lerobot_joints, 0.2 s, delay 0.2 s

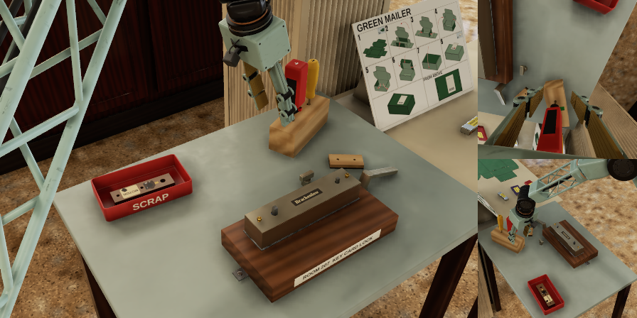R joints -41 53 77 -16 38 46, 836 627 135, 30 3 -95, -12 99 0, 76. Torso joints 152. Base. Camera 241 -161 778, 42 66 -63, 84 -54 0
{"j1.pos": -41.2, "j2.pos": 52.5, "j3.pos": 76.5, "j4.pos": -16.3, "j5.pos": 37.6, "j6.pos": 46.0, "grip.pos": 43, "t1.pos": 152.1, "forward.pos": 0.0, "left.pos": 0.0, "turn_left.pos": 0.0}

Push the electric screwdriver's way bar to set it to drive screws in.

{"j1.pos": -40.3, "j2.pos": 53.5, "j3.pos": 75.2, "j4.pos": -14.7, "j5.pos": 37.1, "j6.pos": 41.0, "grip.pos": 43, "t1.pos": 152.1, "forward.pos": 0.0, "left.pos": -0.1, "turn_left.pos": 0.0}
